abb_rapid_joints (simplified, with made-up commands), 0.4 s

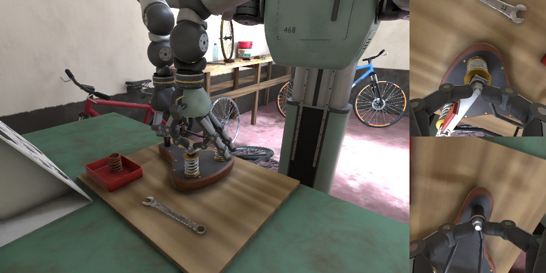R joints 105 50 -121 116 -69 -1 -45, 458 -270 87, 1 -1 -100, -95 -32 0, 7, tips 0 -13 129, 23 95 136, 0 12 130, -23 95 135. L joints 103 -9 -115 73 -67 20 -75, 528 -102 120, 0 -1 -100, 36 -93 1, 9, tips 0 13 129, 23 -94 136, 0 -13 131, -23 -95 135. Torso joints 762. Base. Camera 891 248 368, -70 -59 -40, -65 76 0
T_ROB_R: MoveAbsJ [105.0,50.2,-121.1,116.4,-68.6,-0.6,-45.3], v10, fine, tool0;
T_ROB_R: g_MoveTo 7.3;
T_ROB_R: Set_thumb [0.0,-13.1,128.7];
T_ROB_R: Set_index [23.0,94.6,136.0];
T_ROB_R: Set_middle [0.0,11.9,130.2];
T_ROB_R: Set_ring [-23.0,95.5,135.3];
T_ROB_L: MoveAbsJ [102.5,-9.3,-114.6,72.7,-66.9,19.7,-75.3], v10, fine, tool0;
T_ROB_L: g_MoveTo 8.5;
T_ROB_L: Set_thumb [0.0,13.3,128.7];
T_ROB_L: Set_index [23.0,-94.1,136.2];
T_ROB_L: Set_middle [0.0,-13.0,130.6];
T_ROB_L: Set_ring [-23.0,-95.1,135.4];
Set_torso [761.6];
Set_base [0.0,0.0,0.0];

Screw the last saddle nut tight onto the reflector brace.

T_ROB_R: MoveAbsJ [102.7,50.9,-118.3,116.2,-70.3,-1.5,-20.9], v30, fine, tool0;
T_ROB_R: g_MoveTo 0.0;
T_ROB_R: Set_thumb [0.0,-10.0,127.5];
T_ROB_R: Set_index [23.0,92.9,137.1];
T_ROB_R: Set_middle [0.0,3.8,126.1];
T_ROB_R: Set_ring [-23.0,90.9,137.8];
T_ROB_L: MoveAbsJ [108.2,-11.9,-123.6,75.1,-56.9,26.8,-118.5], v100, fine, tool0;
T_ROB_L: g_MoveTo 0.0;
T_ROB_L: Set_thumb [0.0,7.3,125.7];
T_ROB_L: Set_index [23.0,-86.0,142.1];
T_ROB_L: Set_middle [0.0,-2.9,125.6];
T_ROB_L: Set_ring [-23.0,-85.2,141.8];
Set_base [0.1,0.0,0.0];
